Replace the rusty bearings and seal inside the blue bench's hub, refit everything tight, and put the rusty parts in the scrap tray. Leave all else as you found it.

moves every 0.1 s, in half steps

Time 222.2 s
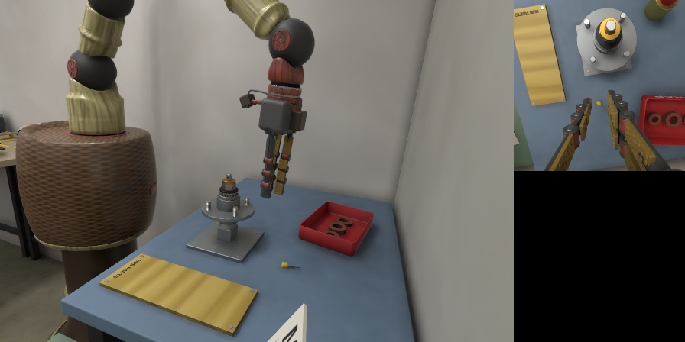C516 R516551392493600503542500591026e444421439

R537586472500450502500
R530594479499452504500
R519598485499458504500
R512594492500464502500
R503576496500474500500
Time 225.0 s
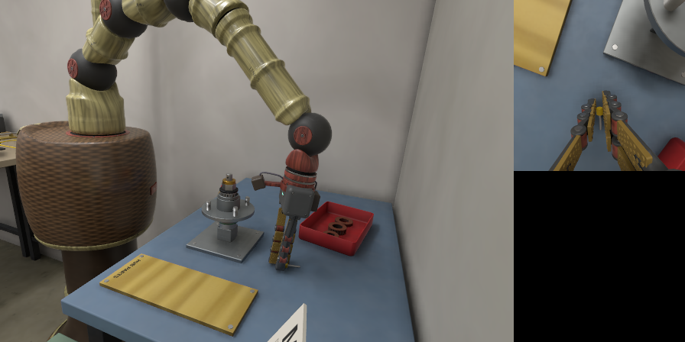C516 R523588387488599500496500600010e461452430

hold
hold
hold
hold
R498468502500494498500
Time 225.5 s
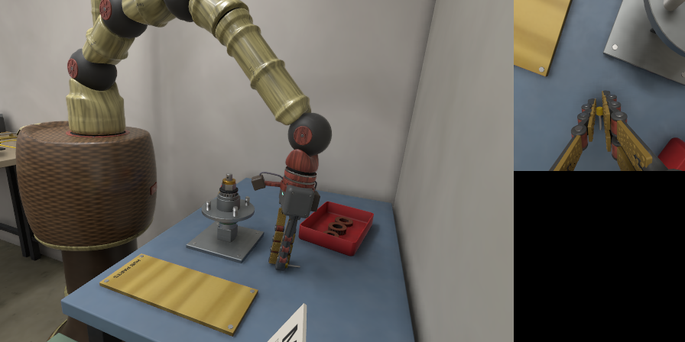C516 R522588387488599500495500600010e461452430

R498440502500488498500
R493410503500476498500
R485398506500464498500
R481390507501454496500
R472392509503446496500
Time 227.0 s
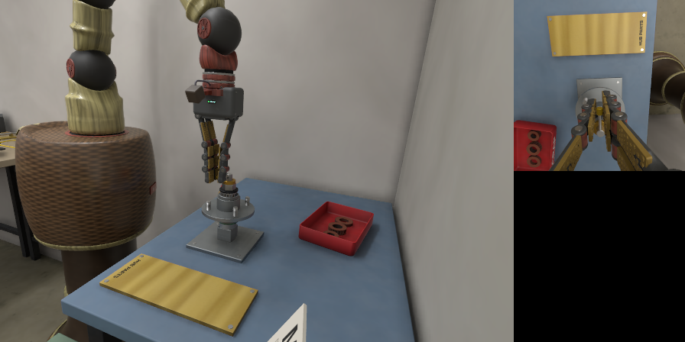C516 R485546398500600499406501535010e424406446

R498520502
hold
hold
hold
hold
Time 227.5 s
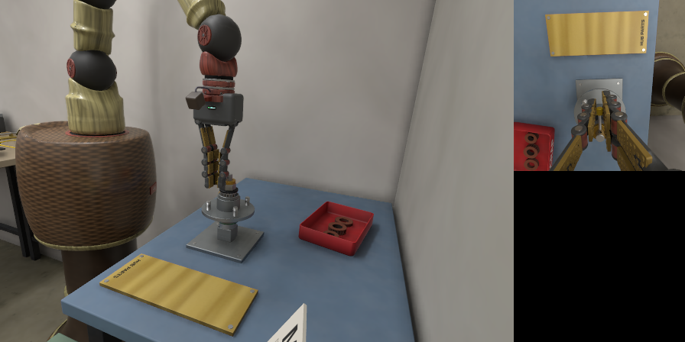C516 R485547398500600499406501535010e424407445

hold
R499496504
R501496508
R500496510
R500496510
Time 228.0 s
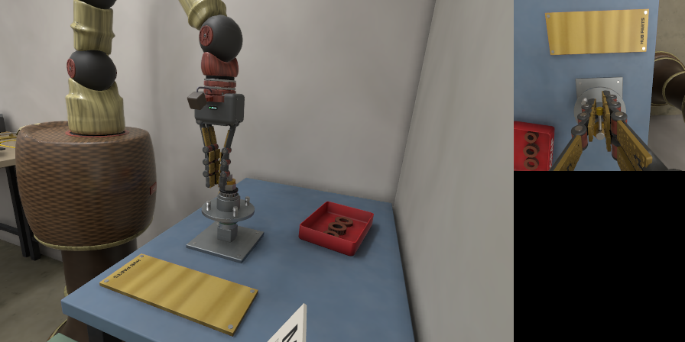C516 R486547399500600499406500535010e425407446

R500496510
R500496510
Re515498494
hold
hold
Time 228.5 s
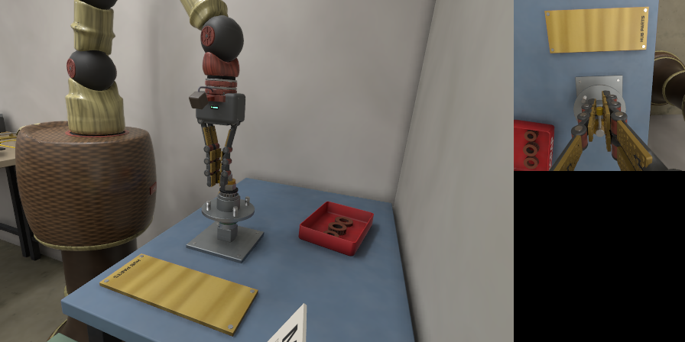C516 R486547400500600499406500535010e425406446

hold
R502498511
R505498519
R506496523
R506496525
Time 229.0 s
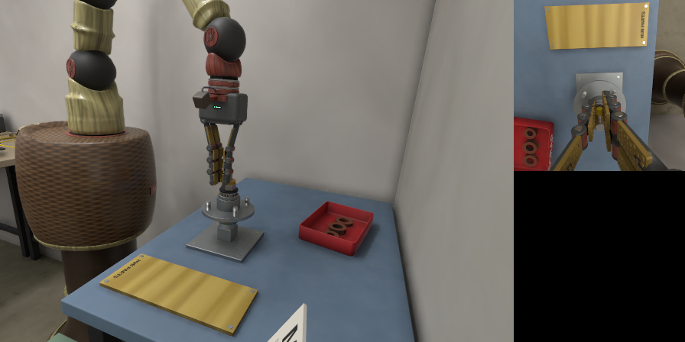C516 R488547403500600499406501535010e425406447

R506498523
R506498521
R504498515
hold
hold
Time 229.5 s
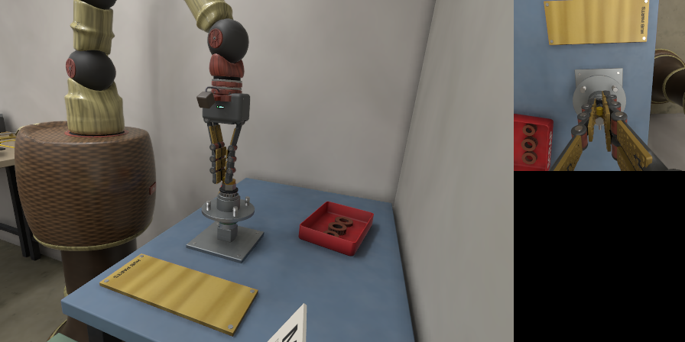C516 R488547406500600499406500535010e426405449

R499496506
R500496502502500500511
hold
hold
hold
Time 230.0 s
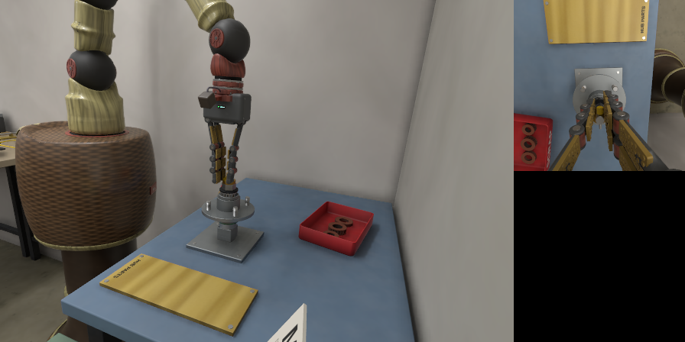C516 R489547406499600499406500534017e426406449

hold
hold
hold
R496498501
hold
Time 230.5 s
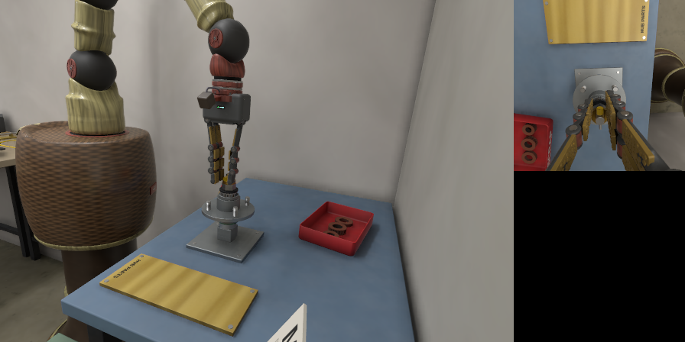C516 R489547406500600500406500535021e426406448

hold
hold
R499472506500500500540
R498448514500500498540
R496444546500500498540
R494462582500500500540
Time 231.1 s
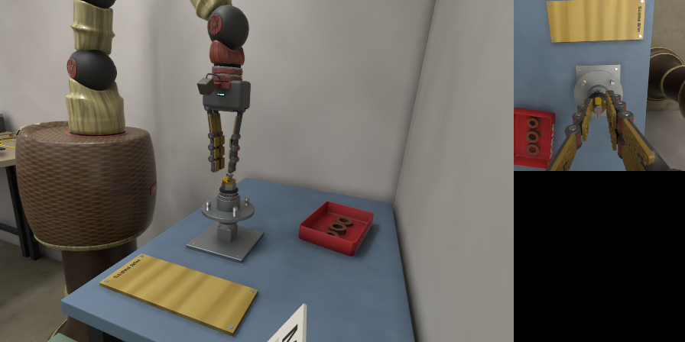C516 R488540410501600500406501535025e422401453

R495482603500500502540
R496500607500500500536
R496516605
R493528600502500500500
R494540594
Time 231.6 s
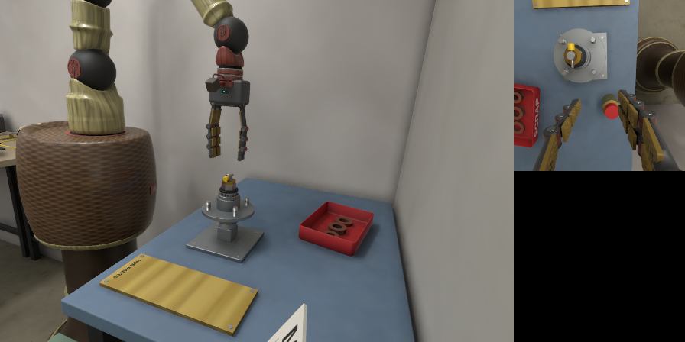C516 R487541437500600499406500535067e419398465

R495552586
R494570572e549524512
R494578556e558532504
R497570532e553534497
R498552514e539530495
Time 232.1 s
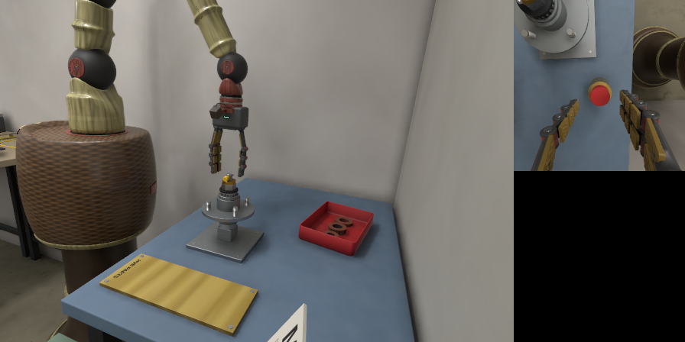C516 R487559454500600499406500535068e429404469

R495526503e523520494
Re511510496
hold
R498498500
hold
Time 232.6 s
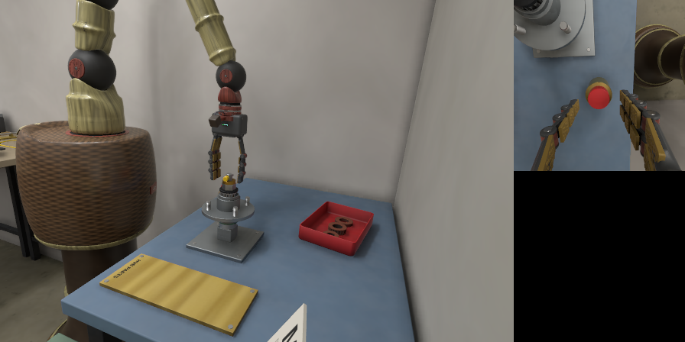C516 R486563455500600500406500535068e431406468

hold
hold
R498498498
hold
hold
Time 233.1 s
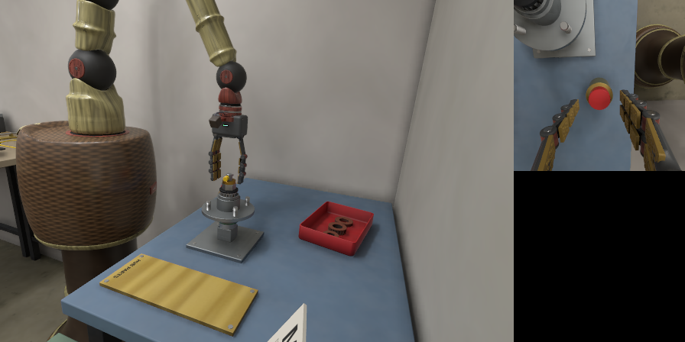C516 R486563454500600500406500535068e432406468

hold
R498512500
R498528500
R498542500
R500546500
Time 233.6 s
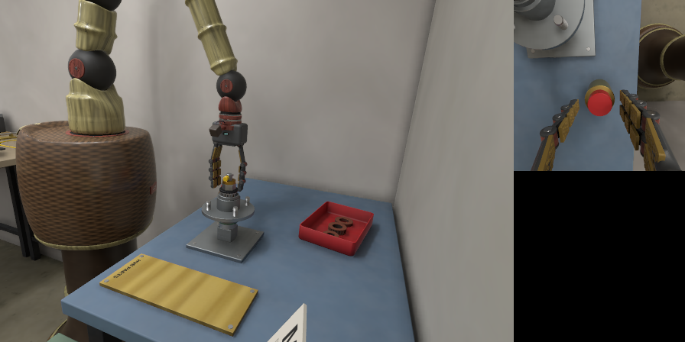C516 R487570454500600500406500535068e436409467

R498540500
R496528499
R498510500
R496502501
hold
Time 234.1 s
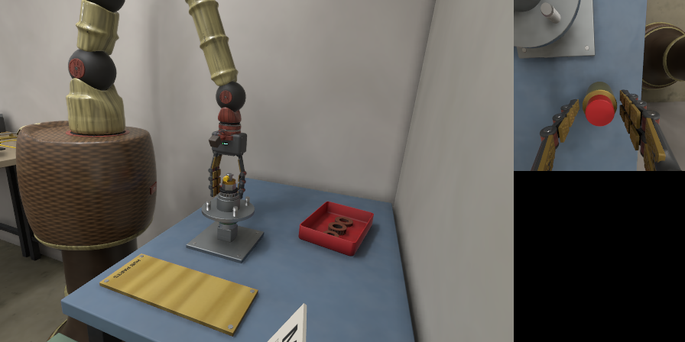C516 R486576454500600500406500535068e440413466

R498498500500500500460
R500496500500500500460
R498496500500500500460
hold
hold
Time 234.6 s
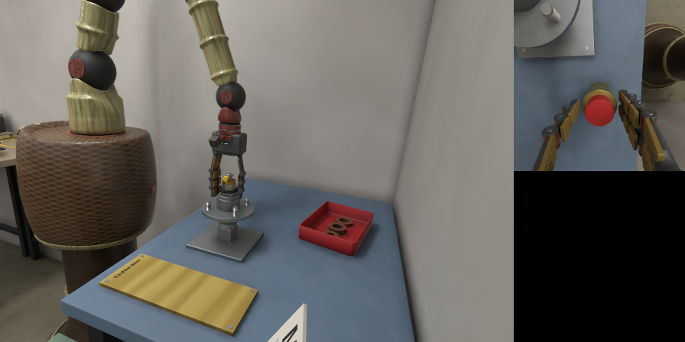C516 R486576454500600500406500535061e440413466

R498498500500500500460
R498498500500500500460
R498498500500500500490
R498498500500500500490
R498498500500500500490
